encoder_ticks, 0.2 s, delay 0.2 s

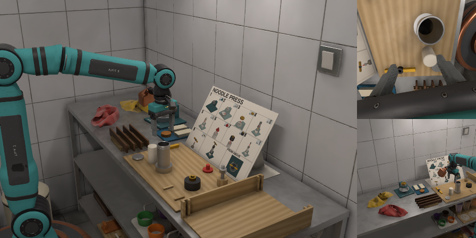R joints 0 -5 110 1 75 -110, 597 6 158, 0 2 -100, -94 -35 -1, 76. Camera 170 -1348 767, 32 87 -37, 94 -34 0
2044,1989,3295,2058,2905,792,76

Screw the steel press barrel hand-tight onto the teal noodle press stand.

2116,1973,3308,2051,2910,681,76
